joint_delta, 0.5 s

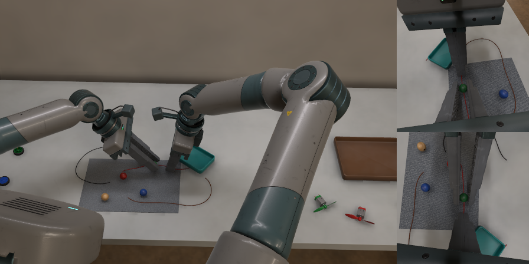R joints -66 146 41 98 119 -41 146, 647 -198 19, 7 26 -96, 97 -23 0, 0. L joints 80 11 -87 76 102 -58 141, 653 -152 32, -7 -59 -80, -99 12 0, 18. Torso joints 613. Camera -227 -159 1042, 70 -9 -71, -11 -99 2

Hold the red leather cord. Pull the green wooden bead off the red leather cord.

R501500500500501499500500 L500575510533526479455482 T499
